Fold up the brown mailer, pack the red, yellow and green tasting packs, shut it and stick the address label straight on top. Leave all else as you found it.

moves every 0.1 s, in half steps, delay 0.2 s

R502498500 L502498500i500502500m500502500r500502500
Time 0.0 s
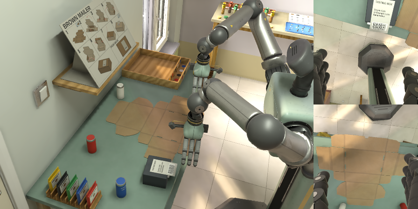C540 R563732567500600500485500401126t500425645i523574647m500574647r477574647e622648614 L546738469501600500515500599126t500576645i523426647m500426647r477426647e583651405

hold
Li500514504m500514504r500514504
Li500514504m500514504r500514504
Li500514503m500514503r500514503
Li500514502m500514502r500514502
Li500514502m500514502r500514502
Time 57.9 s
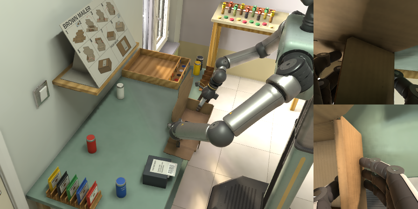C540 R577801613464593499538516591008t500473643i523498644m500499645r477501645e666729659 L548799567517557580402504518048t500540644i523451645m500474646r477474646e570709461

R497500492525500488500
R495500489521500490500i500490495r500488493
R497500492506500497500
R499500494494500501500
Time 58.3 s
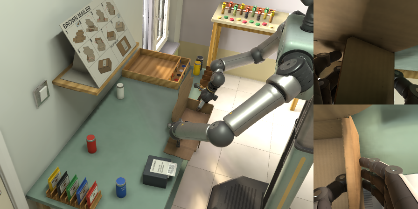C540 R577800613471595516539496592004t500476643i523497645m500497645r477497645e656734650 L548799567517557580402504518048t500540644i523451645m500474646r477474646e570709461

R498502496485500505500
R498500496483500506500
R499500494483498506500
R499500494483498506500
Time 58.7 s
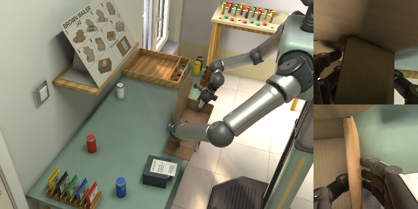C540 R577800613471595515539498592004t500476643i523497645m500498645r477498645e657733651 L548799567517557580402504518048t500540644i523451645m500474646r477474646e570709461

R499500494483500506500
R497498494483500506500
R497498492481500506500
R497498492481500508500
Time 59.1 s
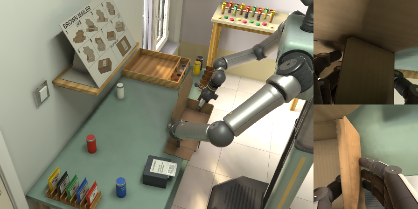C540 R577801613467594504539510592004t500475643i523496644m500497645r477498645e663730657 L548799567517557580402504518048t500540644i523451645m500474646r477474646e570709461

R497498492483498508500r500486492
R497496492483500508500
R497496490481500508500
R497496490483500508500
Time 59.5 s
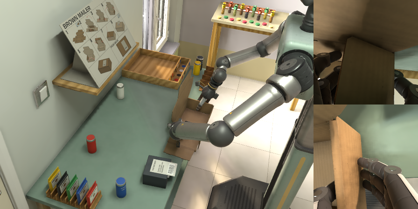C540 R577801613462592493538523590005t500474644i523495644m500497645r477499645e668727662 L548799567517557580402504518048t500540644i523451645m500474646r477474646e570709461

R495494489487500505500
Ri500494497r500485492
hold
hold
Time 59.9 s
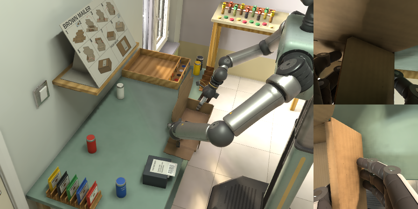C540 R577802613459590484537533587006t500473644i523494644m500497645r477499645e672725664 L548799567517557580402504518048t500540644i523451645m500474646r477474646e570709461

R495496487506502499500t500512496i500495497m500491495r500489494
R495498487517502494500t500511497i500496498r500489495
R495500485523500492500t500510497m500492496r500487493
R495502485523500492500t500509497m500493496r500488494
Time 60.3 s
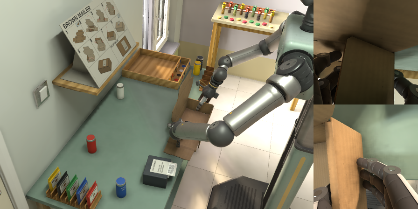C540 R577801613460590486537530588005t500473644i523494644m500497645r477499645e671726663 L548799567517557580402504518048t500540644i523451645m500474646r477474646e570709461

R495504487523500490500t500508498i500496498
R495506487523500488500
R495506487525500488500t500507499m500493497r500490495e455528447
R495506487523500490500e459530444
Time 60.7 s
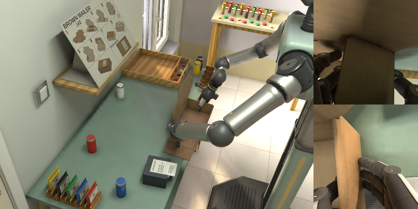C540 R577801613465594502538512592005t500474644i523496644m500497645r477498645e663729659 L548799567517557580402503518048t500540644i523451645m500474646r477474646e570709461

R497508490515500493500t500506499i500494497r500492496e472520461
R497508490t500508497i500496498m500495498r500496498e486508480
hold
Ri500495498
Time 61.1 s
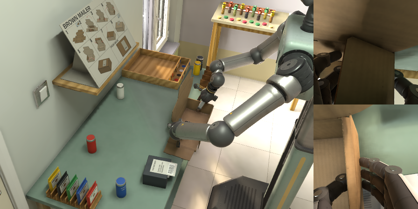C540 R577801613471594516539496592004t500474644i523497645m500497645r477497644e656733650 L548799567517557580402503518048t500540644i523451645m500474646r477474646e570709461

Rt500505498i500496498m500496498r500496498
R497506492t500501500i500498499m500498499r500498499
R495504489498500500500t500499501i500499500m500499500r500499500
R495502487496500500500i500500499m500500499r500500499
R495500487496498502500t500498500i500500499m500500499r500500499
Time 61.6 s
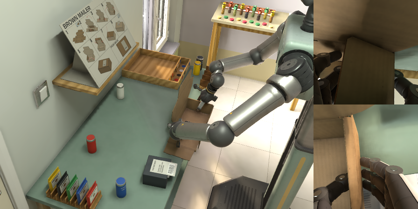C540 R577801612472594517539495592005t500475643i523498645m500498646r477498645e656734649 L548799567517557580402504518048t500540644i523451645m500474646r477474646e570709461

R493500487496498502500
R493496487t500496500i500500499m500500499r500500499
R493490487496500500500t500492500i500507499m500507499r500507499
R493484487494500499500t500491501i500514500m500514500r500514500
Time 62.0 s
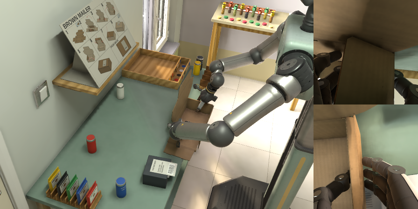C540 R576801612471595514538498592011t500474643i523502646m500502646r477502646e656733650 L548799567517557580402504518048t500540644i523451645m500474646r477474646e570709461

R493478491496500498500i500516499m500516499r500516499
R496476496498500496500t500496501i500520499m500519498r500520499e471494493
R491470487496498498500t500499501i500511501m500511500r500511501e439458528
R493474489496498496500t500501501i500504501m500504501r500504501e411412563
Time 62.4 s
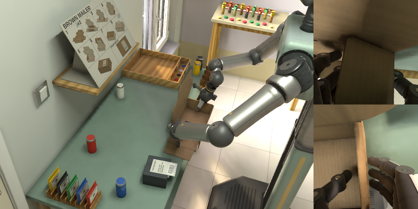C540 R575798610472595511538501592031t500466644i523515646m500515646r477515646e654734648 L548799567517557580402504518048t500540644i523451645m500474646r477474646e570709461

R505480507499500492500t500502500r500498501e419402564
R509482513499502492500t500503500i500498500e452434535
R506480505499500494500t500503500m500499500e468462515
R502478500499500494500t500503500e469464511
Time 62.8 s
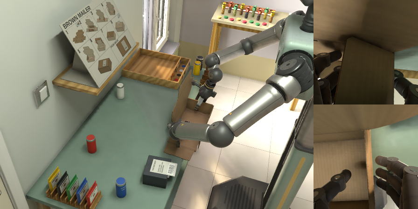C540 R575793609475596510538501592042t500465645i523525646m500525646r477525646e640719658 L548799567517557580402504518048t500540644i523451645m500474646r477474646e570709461

R500474500499502494500t500503500e463454512
R498462498493512489500t500504500e444426514
R500450498490528483500e434406513
R500460498490544483500t500504500e443414504
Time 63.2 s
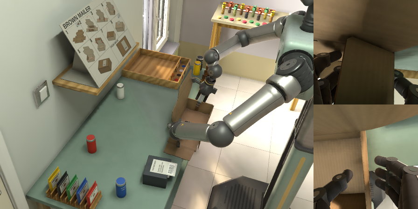C540 R575788610478597509539500592038t500468645i523524646m500524646r477523646e633710662 L548799567517557580402504518048t500540644i523451645m500474646r477474646e570709461

R500480496489556487500e458434498
R500492496489560489500t500504500e468446497
R500494498491560489500e472448497
R500496498491564491500e476452496
